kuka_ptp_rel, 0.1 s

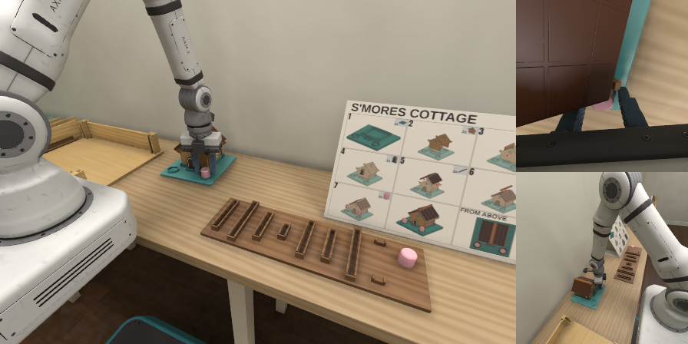R joints 11 37 129 -1 15 -29, 450 -75 39, -1 0 -100, 32 -95 0, 40. Torso joints 544. Camera -109 -502 448, 78 35 -52, 40 -92 -1

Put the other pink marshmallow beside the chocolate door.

PTP_REL {A1 0.36, A2 -1.10, A3 0.08, A4 0.04, A5 1.05, A6 -0.41}
